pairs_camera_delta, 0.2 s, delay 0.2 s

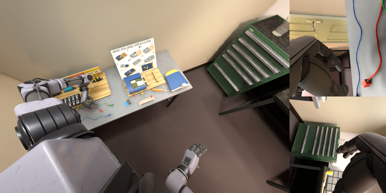R 317 355 579, 86 21 47, 14 -97 19, 96, tips 15 -12 123, 26 105 124, 5 106 125, -16 106 122, -40 102 103. L -435 78 815, 61 63 47, 48 -77 42, 14, tips 15 -26 125, 22 -67 126, 5 -43 74, -11 -40 66, -27 -37 59. Base. Head 46 69. Camera 873, 0 -36 -93

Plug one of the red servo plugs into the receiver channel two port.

R: position x=+0 y=+0 z=+0 index index_x=+0 index_y=+0 index_z=+0 ring ring_x=+0 ring_y=+0 ring_z=+0 | L: position x=+26 y=+35 z=+37 thumb thumb_x=+1 thumb_y=+0 thumb_z=+0 index index_x=+0 index_y=+1 index_z=+0 middle middle_x=+0 middle_y=+0 middle_z=+0 ring ring_x=+0 ring_y=+0 ring_z=+0 little little_x=+0 little_y=+0 little_z=+0
